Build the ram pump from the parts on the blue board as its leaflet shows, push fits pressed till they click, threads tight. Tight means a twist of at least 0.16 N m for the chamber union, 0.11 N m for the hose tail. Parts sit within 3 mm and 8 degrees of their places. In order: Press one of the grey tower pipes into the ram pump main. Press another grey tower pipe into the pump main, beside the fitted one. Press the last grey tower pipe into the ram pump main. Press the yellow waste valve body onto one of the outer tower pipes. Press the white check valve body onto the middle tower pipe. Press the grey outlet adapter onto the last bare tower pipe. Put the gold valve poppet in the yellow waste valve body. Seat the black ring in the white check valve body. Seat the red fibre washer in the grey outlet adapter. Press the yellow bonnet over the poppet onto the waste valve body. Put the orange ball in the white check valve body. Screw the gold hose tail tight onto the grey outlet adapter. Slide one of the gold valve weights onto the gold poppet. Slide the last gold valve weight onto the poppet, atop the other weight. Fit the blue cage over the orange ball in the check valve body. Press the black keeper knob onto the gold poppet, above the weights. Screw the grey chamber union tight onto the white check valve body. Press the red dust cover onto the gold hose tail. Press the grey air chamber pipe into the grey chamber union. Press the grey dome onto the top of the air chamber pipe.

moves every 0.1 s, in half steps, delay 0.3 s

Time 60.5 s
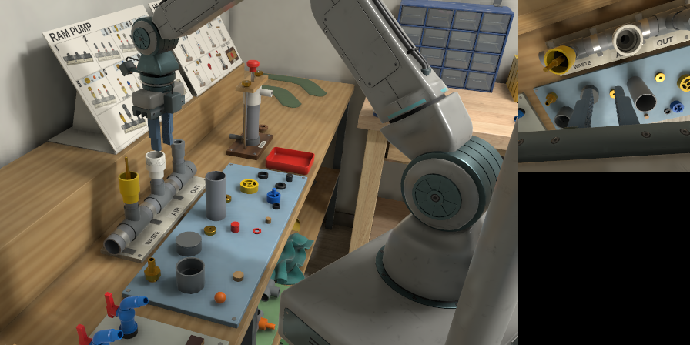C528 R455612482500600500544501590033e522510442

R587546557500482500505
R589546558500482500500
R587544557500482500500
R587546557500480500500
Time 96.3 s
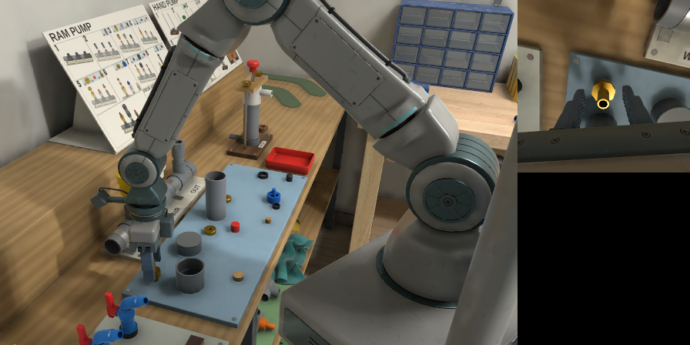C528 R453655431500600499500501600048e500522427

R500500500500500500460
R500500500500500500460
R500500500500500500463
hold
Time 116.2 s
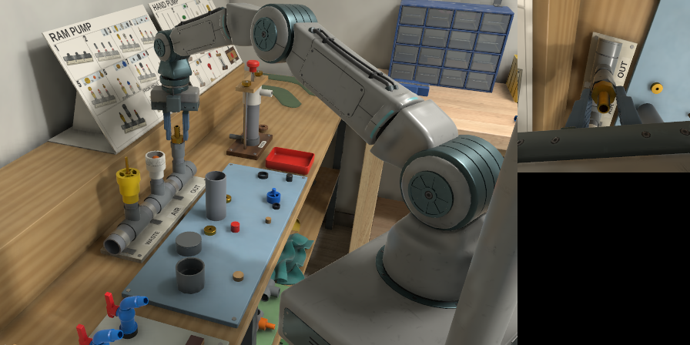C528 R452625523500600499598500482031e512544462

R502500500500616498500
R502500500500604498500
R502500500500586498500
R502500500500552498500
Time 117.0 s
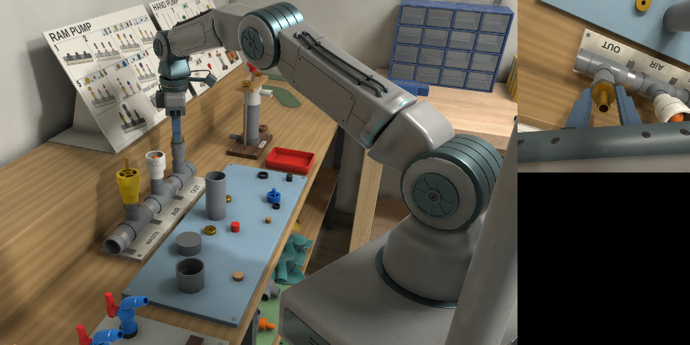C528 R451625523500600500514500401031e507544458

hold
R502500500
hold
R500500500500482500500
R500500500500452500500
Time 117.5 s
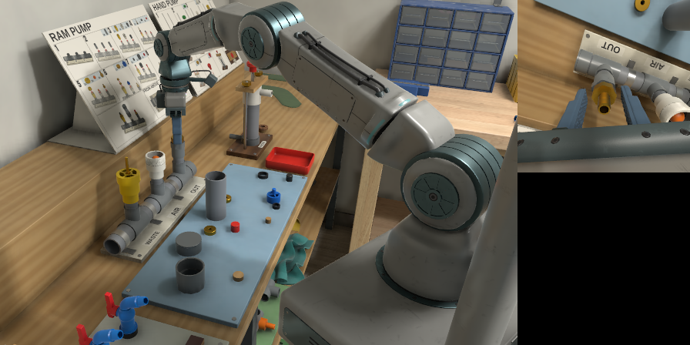C528 R452625523500600500514500401044e507544458

R500500500500420500500
R500500500500398500500
R500500500500386500500
R500500500500382500500
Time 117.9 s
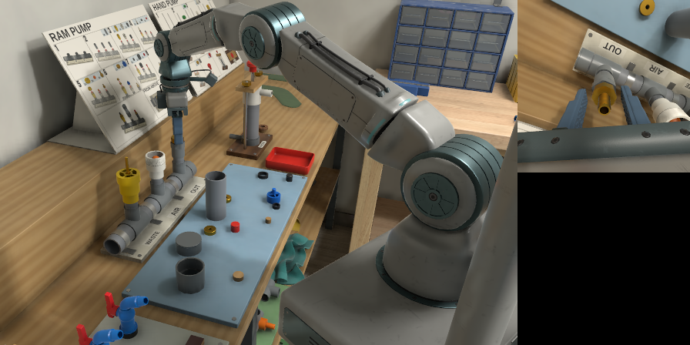C528 R452626523500600500535500406044e508544459

R500498500500380500500
R500498500500380500500
R500500500500382500500
R502500500500382500500e519504520
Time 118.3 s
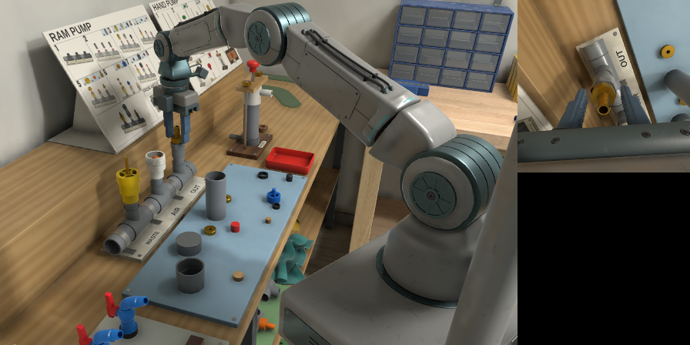C528 R452626523500600500591500459044e511544462

R502500500498382500500
R502500500500380500500
R500500500500380500500
R498500498500382500500
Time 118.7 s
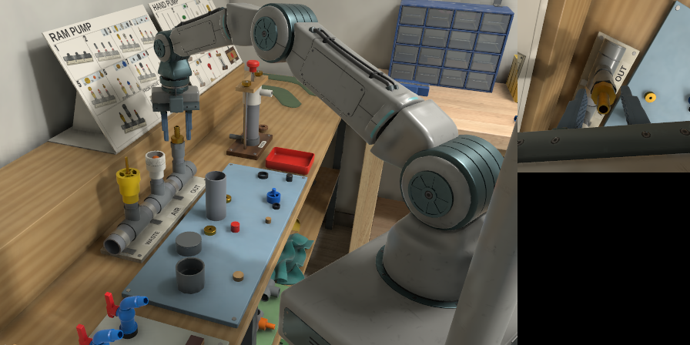C528 R452625523500600500592500540044e514544465

R500500500500382500500
R500502500500382500500
R500500500500380500500
R502500502500380500500
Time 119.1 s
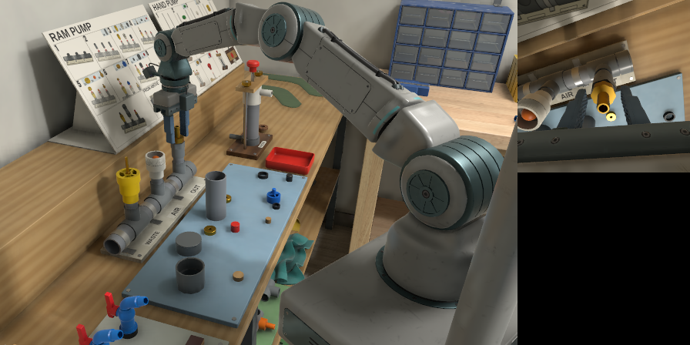C528 R452625523500600500532500595044e517545467

R500500500500382500500
R500500500500382500500
R500500500500382500500
R500500500500380500500
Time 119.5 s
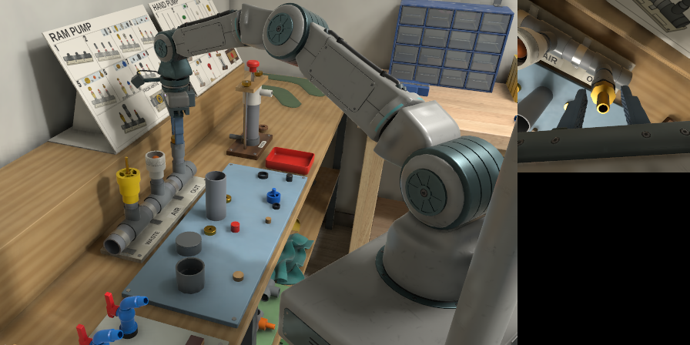C528 R452626523500600499451500587044e519547469

R502500500500388500500
R500500500500404500500
R500500500500432500500
R500500500500466500500
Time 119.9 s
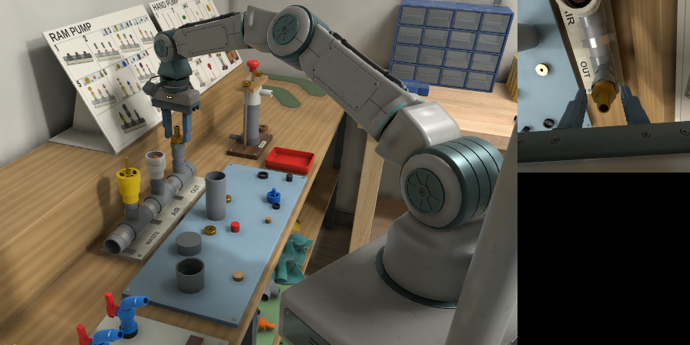C528 R452626523500600499403500522044e521548471

hold
hold
R500500500500500500460
R500500500500500500460
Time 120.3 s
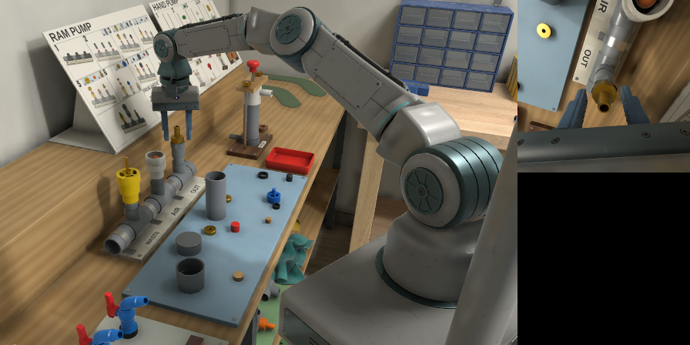C528 R452626523500600500402500482044e521549472

R502500500500500500469
hold
hold
hold
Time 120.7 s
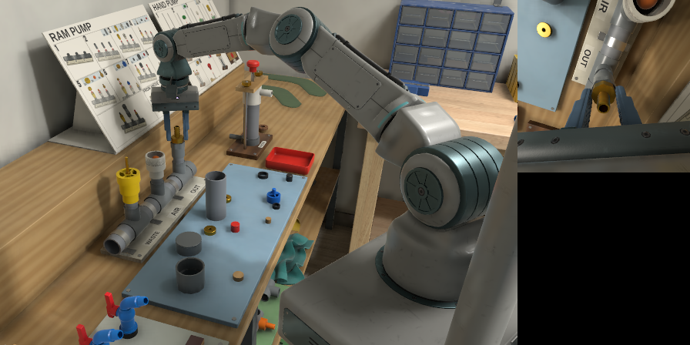C528 R451626523500600500402500482031e521549472

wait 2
R502500498500532500500
R502500498500566500500
R502500498500596500500e496496497
R502500500500610500500
R502500500500618500500
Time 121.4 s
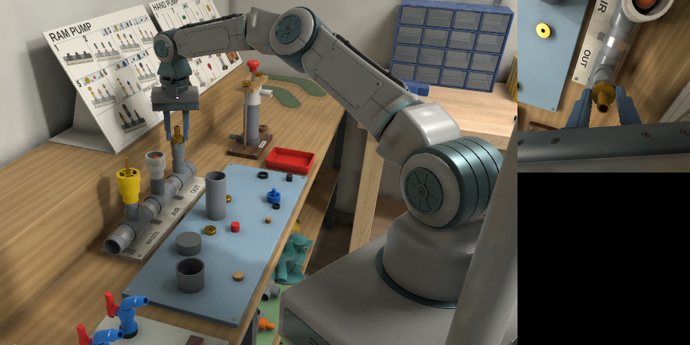C528 R451626523500600500401500489031e521548472

R500500500500620500500
R500500500500620500500
R500500500500620498500
R500500500500620498500
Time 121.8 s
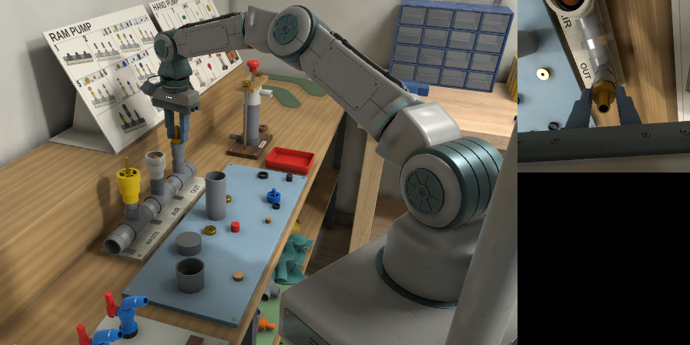C528 R452626523500600499425500566031e520547470

R500500500500620500500
R500500502502618500500
R500500502500618500500
R500500502500620500500
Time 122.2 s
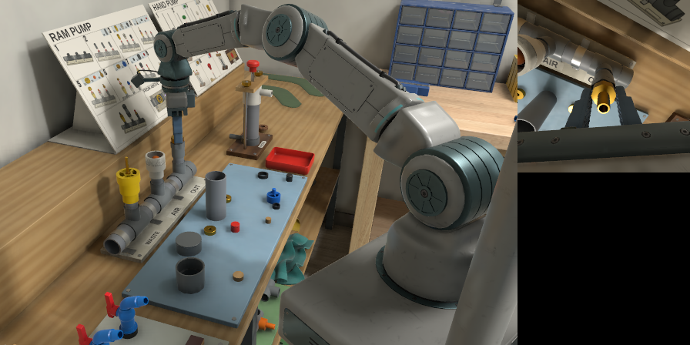C528 R452626523500600499499501600031e517546467

R500500502502620498500
R500500502502618498500
R500500502500618500500
R502500502500620500500
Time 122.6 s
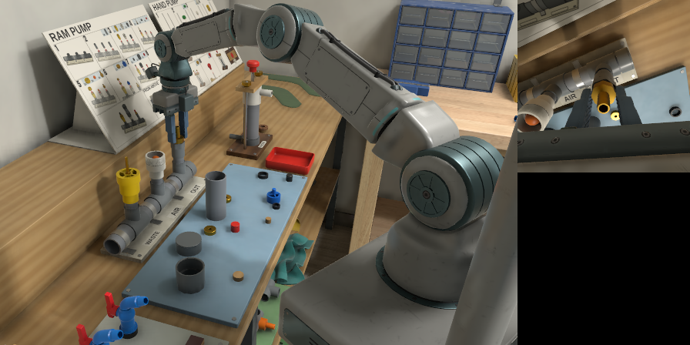C528 R452626523500600499573501568031e514545465

R502500502500620498500
R502500502500618498500
R502500502500618498500e489502492
R502500502500620498500
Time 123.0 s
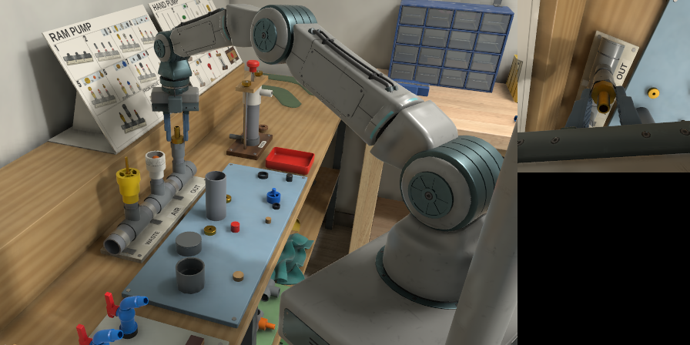C528 R452626522500600499600500492031e511544462

R502500502500618498500
R502500502500604498500
R504500501500586498500
R504500501500552498500
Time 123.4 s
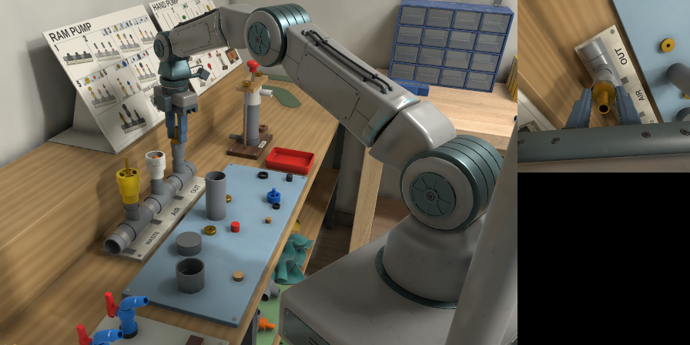C528 R451626523500600499561500421031e509544460

hold
R502500500500506500500
hold
hold
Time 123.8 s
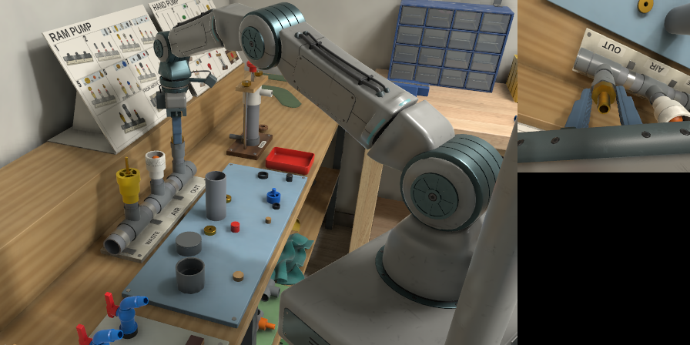C528 R452626523500600500516500401031e507544459

R502500500500502500515
hold
hold
hold
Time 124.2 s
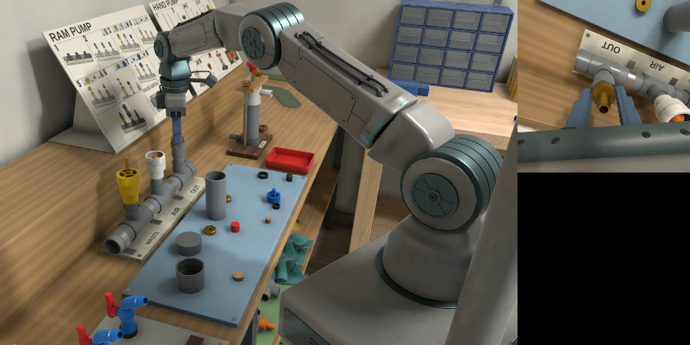C528 R452626523500600500516500401040e508544459

R498488500500490500500
R500466500500470500500
R501444496500446500500
R504428491500424500500
